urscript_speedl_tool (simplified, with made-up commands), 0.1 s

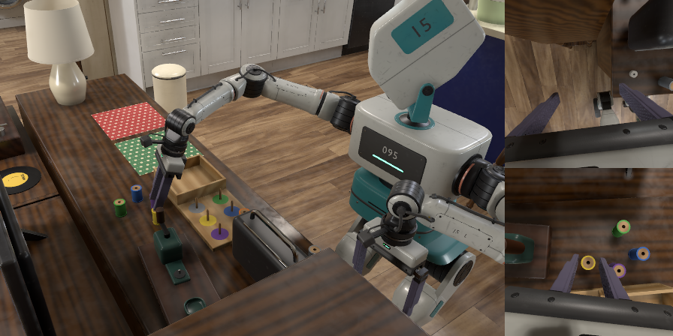R -256 830 1065, -32 94 -13, -37 0 93, 44. L 308 787 700, 0 100 0, -61 0 79, 128. Base. Camera 1659, 2 55 83, 100 -3 0

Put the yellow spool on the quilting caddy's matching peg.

right: speedl(in_tool([-0.011, 0.000, 0.033, -0.04, 0.00, -0.02]), a=5)
right: rq_move(168)
left: speedl(in_tool([0.000, 0.000, 0.000, 0.00, 0.00, 0.00]), a=5)
left: rq_move(0)
set_base([0.000, 0.000, 0.00])
